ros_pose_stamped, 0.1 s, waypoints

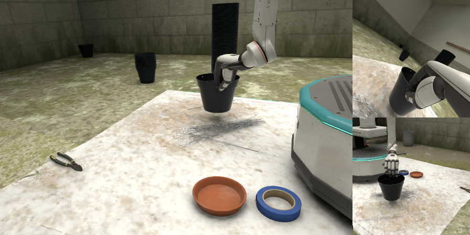R 617 -223 197, 30 -33 -90, 60 -67 44, 0, tips 22 57 176, 30 77 178, 6 74 176, -18 72 173, -39 79 155. Camera 355 817 503, 39 -84 -39, -92 -40 -5
pose: {position: {x: 0.6169, y: -0.2234, z: 0.1970}, orientation: {x: 0.909, y: 0.348, z: 0.085, w: 0.212}}
gripper: {position: 0.0000}
thumb: {thumb_x: 0.0221, thumb_y: 0.0565, thumb_z: 0.1756}
index: {index_x: 0.0296, index_y: 0.0773, index_z: 0.1782}
middle: {middle_x: 0.0059, middle_y: 0.0738, middle_z: 0.1758}
ring: {ring_x: -0.0178, ring_y: 0.0719, ring_z: 0.1731}
little: {little_x: -0.0391, little_y: 0.0789, little_z: 0.1552}

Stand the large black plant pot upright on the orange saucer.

pose: {position: {x: 0.6171, y: -0.2227, z: 0.1989}, orientation: {x: 0.909, y: 0.348, z: 0.084, w: 0.213}}
thumb: {thumb_x: 0.0229, thumb_y: 0.0681, thumb_z: 0.1715}
index: {index_x: 0.0290, index_y: 0.0682, index_z: 0.1750}
middle: {middle_x: 0.0058, middle_y: 0.0739, middle_z: 0.1757}
ring: {ring_x: -0.0178, ring_y: 0.0725, ring_z: 0.1730}
little: {little_x: -0.0393, little_y: 0.0768, little_z: 0.1546}
